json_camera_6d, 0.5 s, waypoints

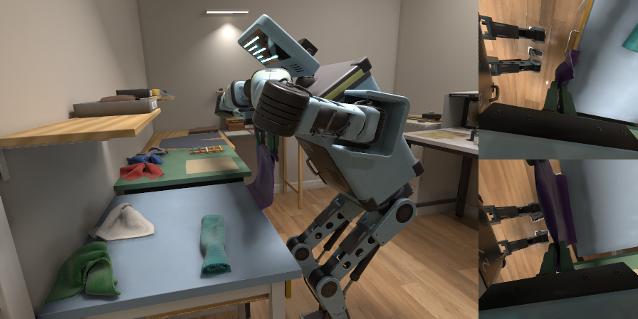R 83 -66 1075, 10 99 4, -98 11 -17, 9. L 113 -30 931, 5 93 35, -98 11 -17, 7. Base. Camera 1162, -5 -97 -25
{"right": {"position": [0.083, -0.066, 1.075], "rotation": [0.171, 0.017, -0.985, -0.980, 0.106, -0.169], "gripper": 0.009}, "left": {"position": [0.113, -0.030, 0.931], "rotation": [0.198, 0.338, -0.920, -0.979, 0.114, -0.169], "gripper": 0.007}, "base": [0.000, 0.000, 0.000]}

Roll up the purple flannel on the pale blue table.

{"right": {"position": [0.069, -0.042, 1.077], "rotation": [0.171, 0.017, -0.985, -0.979, 0.112, -0.168], "gripper": 0.006}, "left": {"position": [0.099, -0.007, 0.935], "rotation": [0.198, 0.338, -0.920, -0.979, 0.120, -0.167], "gripper": 0.007}, "base": [0.000, 0.000, 0.001]}
